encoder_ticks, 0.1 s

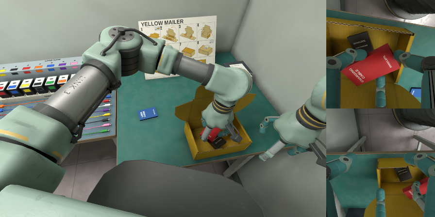R joints 66 59 -60 134 133 -131 39, 365 -272 974, 3 0 -100, 17 99 1, 89, tips 0 -53 146, 46 26 147, -46 26 147. L joints 90 -2 -102 94 118 -93 94, 412 -99 915, -1 0 -100, -87 49 1, 53, tips 0 33 146, 30 -18 146, -30 -18 146. Torso joints 390. Base. Head 11 52. Camera 100 11 1418, 61 12 -79, 20 -98 0
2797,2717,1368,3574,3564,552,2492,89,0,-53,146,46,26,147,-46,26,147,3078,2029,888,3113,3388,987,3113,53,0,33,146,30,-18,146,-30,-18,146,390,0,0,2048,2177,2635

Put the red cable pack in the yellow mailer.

2787,2715,1370,3574,3553,554,2490,90,0,-53,146,46,27,147,-46,26,147,3039,1984,910,3021,3372,960,3005,39,0,26,144,18,-13,142,-18,-13,143,395,0,0,2048,2176,2635
